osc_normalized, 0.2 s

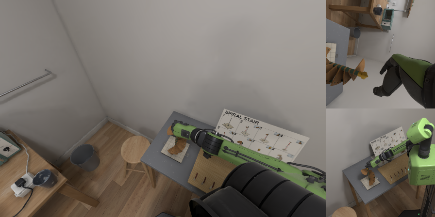R 444 -314 294, 76 -45 -47, 51 86 -2, 28, tips 15 17 125, 15 76 126, 6 43 75, -10 40 66. Base. Head -29 46. Camera 120 -38 845, 61 -33 -72, -48 -88 0

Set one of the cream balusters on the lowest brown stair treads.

[0.000, 0.000, 0.000, 0.000, 0.000, 0.000, 0.43, 0.000, 0.000, 0.000, 0.000, 0.000, 0.000, 0.000, 0.000, 0.000, 0.000, 0.000, 0.000, 0.000, 0.000, 0.000, 0.000, 0.000]
